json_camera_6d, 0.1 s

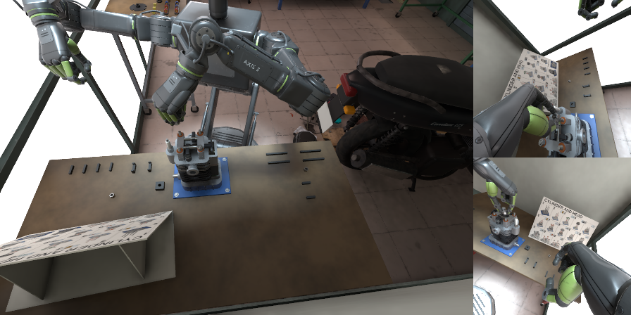R -416 -223 615, 22 51 83, 12 83 -55, 15, tips 17 26 107, 17 68 108, 7 43 74, -10 40 66, -21 39 59. L -161 -100 580, -2 56 83, 81 -48 34, 2, tips 15 -34 125, 16 -57 126, 7 -45 63, -10 -43 56, -22 -41 51. Base. Camera 1498, 3 -55 -83
{"right": {"position": [-0.416, -0.223, 0.615], "rotation": [0.968, -0.219, -0.122, 0.118, 0.829, -0.547], "gripper": 0.015, "thumb": [0.017, 0.026, 0.107], "index": [0.017, 0.068, 0.108], "middle": [0.007, 0.043, 0.074], "ring": [-0.010, 0.040, 0.066], "little": [-0.021, 0.039, 0.059]}, "left": {"position": [-0.161, -0.100, 0.580], "rotation": [-0.589, -0.680, 0.437, 0.808, -0.480, 0.343], "gripper": 0.002, "thumb": [0.015, -0.034, 0.125], "index": [0.016, -0.057, 0.126], "middle": [0.007, -0.045, 0.063], "ring": [-0.010, -0.043, 0.056], "little": [-0.022, -0.041, 0.051]}, "base": [0.000, 0.000, 0.000]}

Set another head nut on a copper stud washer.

{"right": {"position": [-0.415, -0.223, 0.615], "rotation": [0.968, -0.219, -0.122, 0.119, 0.829, -0.547], "gripper": 0.016, "thumb": [0.017, 0.025, 0.107], "index": [0.017, 0.068, 0.108], "middle": [0.007, 0.043, 0.074], "ring": [-0.010, 0.041, 0.065], "little": [-0.022, 0.039, 0.060]}, "left": {"position": [-0.161, -0.093, 0.589], "rotation": [-0.586, -0.682, 0.437, 0.810, -0.477, 0.341], "gripper": 0.000, "thumb": [0.017, -0.048, 0.120], "index": [0.018, -0.044, 0.121], "middle": [0.007, -0.045, 0.063], "ring": [-0.010, -0.042, 0.056], "little": [-0.021, -0.041, 0.051]}, "base": [0.000, 0.000, 0.000]}
